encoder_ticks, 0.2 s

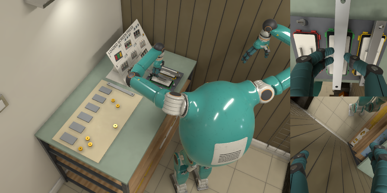R joints -20 109 65 122 -55 106 137, 267 -350 1153, 0 0 -100, 0 100 0, 126, tips 0 -75 146, 12 74 147, -12 74 147. L joints 72 47 -53 87 -106 96 10, 519 178 884, -1 0 -100, 75 -66 0, 20, tips 0 20 145, 12 -17 146, -12 -18 146. Torso joints 471. Base. Camera -711 571 2262, 60 -15 -79, -23 -97 0
1823,3294,2792,3433,1420,3254,3608,126,0,-75,146,12,74,147,-12,74,147,2872,2577,1447,3041,847,3143,2159,20,0,20,145,12,-17,146,-12,-18,146,471,0,0,2048

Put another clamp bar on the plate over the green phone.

1823,3293,2792,3434,1419,3254,3608,126,0,-75,146,12,74,147,-12,74,147,2865,2575,1446,3068,843,3142,2188,5,0,13,143,12,-11,144,-12,-14,145,472,0,0,2048
